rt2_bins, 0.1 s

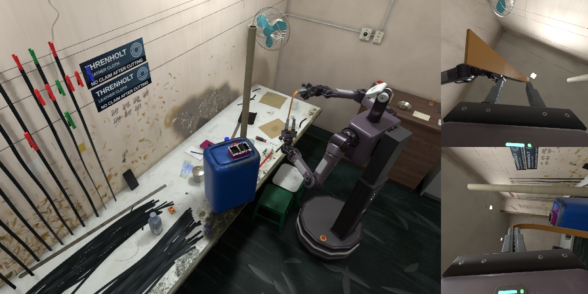R 501 165 674, -1 96 28, 14 28 -95, 2. L 480 207 464, 40 -37 84, 15 93 33, 50. Base. Camera -554 1501 1706, 60 -40 -69, -55 -84 1

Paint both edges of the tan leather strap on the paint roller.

0 126 119 149 134 133 130 255 128 124 134 134 114 126 140 128 128 128
